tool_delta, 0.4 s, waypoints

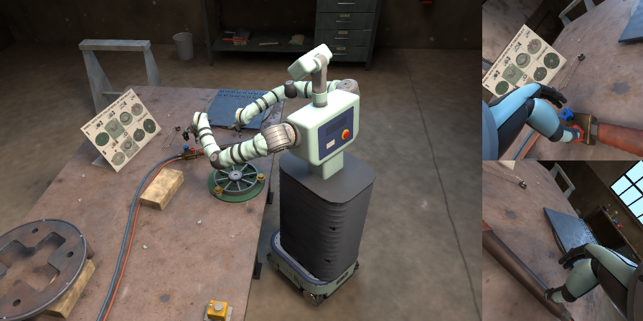R -97 1262 1635, 0 100 0, -24 0 97, 50, tips 13 8 104, 20 70 105, 5 70 105. L -356 1255 1583, 0 100 0, 86 0 -51, 50, tips 12 -8 104, 20 -71 105, 5 -71 105. Base. Camera 1361, -4 67 74, 100 7 0

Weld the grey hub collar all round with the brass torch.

R500500500500500500501t500499500i500500500m500500500 L525535500499500556512t500506500i500494500m500494500 B500500500
